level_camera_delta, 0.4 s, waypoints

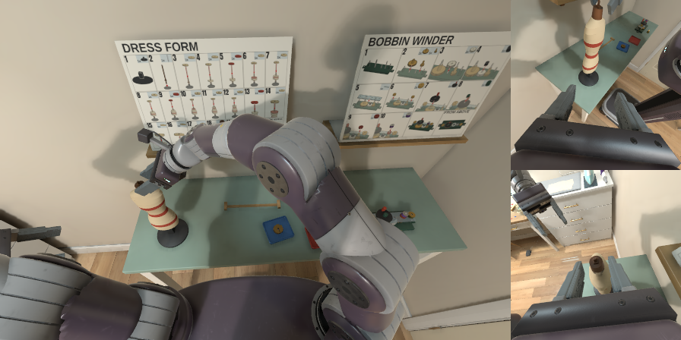R -294 474 343, -80 60 -7, -8 0 100, 45. L -480 524 193, 65 61 45, 57 0 -82, 71. Base. Camera 801, 0 77 63, 100 0 0

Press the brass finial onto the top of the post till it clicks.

R655536494499515500500 L500500500
